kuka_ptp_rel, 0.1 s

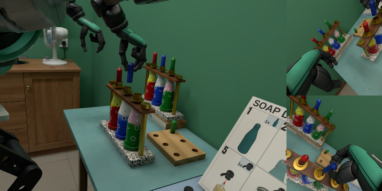R joints 119 50 -106 127 67 -86 96, 444 -136 289, 0 0 -100, 95 -30 0, 12, tips 15 32 124, 23 60 125, 6 59 125, -11 42 56, -22 42 51. L joints 119 66 -107 116 94 -54 12, 477 170 306, 1 0 -100, -77 64 -1, 39, tips 15 -20 125, 24 -74 125, 6 -74 125, -10 -41 66, -22 -39 59. Torso joints 297. Base. Camera -54 -694 435, 68 67 -31, 72 -69 9

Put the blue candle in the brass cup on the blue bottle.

R: PTP_REL {A1 -0.17, A2 0.12, A3 -0.17, A4 0.66, A5 -0.88, A6 0.04, A7 0.76}
R: GRIP(0.4)
L: PTP_REL {A1 0.02, A2 0.01, A3 0.01, A4 0.05, A5 -0.02, A6 -0.01, A7 0.04}
